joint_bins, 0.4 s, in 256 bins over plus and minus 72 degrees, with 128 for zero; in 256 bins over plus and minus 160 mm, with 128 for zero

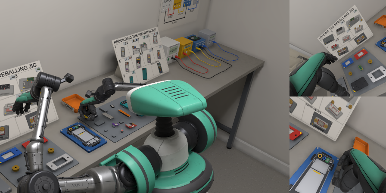R joints 103 41 -80 104 69 -77 68, 569 -58 48, -14 19 -97, 99 1 -14, 7, tips 18 31 107, 18 63 108, 6 43 74, -10 40 66, -22 39 59. L joints 144 74 -83 112 94 -98 38, 458 302 281, 0 0 -100, -100 0 0, 96, tips 15 12 123, 21 -106 124, 4 -106 125, -13 -107 122, -28 -104 102. Torso joints 149. Base. Camera -490 939 1055, 51 -70 -50, -75 -65 12

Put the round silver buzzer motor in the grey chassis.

131 154 126 163 123 122 134 24 128 128 128 128 128 128 128 128 128 128 128 128 128 128 129 128 128 128 128 128 128 128 255 128 128 128 128 128 128 128 128 128 128 128 128 128 128 128 128 128 128 128
